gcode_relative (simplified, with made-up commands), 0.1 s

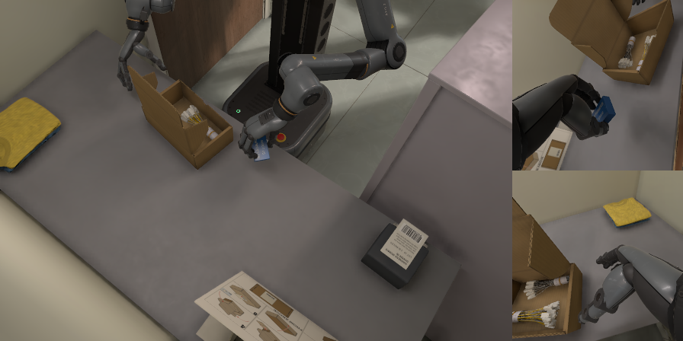R 538 -153 102, 13 67 -73, 84 -47 -27, 96, tips 17 -12 121, 29 104 124, 6 107 125, -18 107 121. L 544 275 142, 14 13 -98, -76 65 -2, 37, tips 16 -18 123, 26 -72 124, 6 -71 124, -14 -66 121. Base. Camera 1022 601 1146, -37 -26 -89, -59 81 1

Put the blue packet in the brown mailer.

T2 G91 G1 X-3.4 Y-10.5 Z-0.1 A0.3 B0.3 C-1.8 S21.8
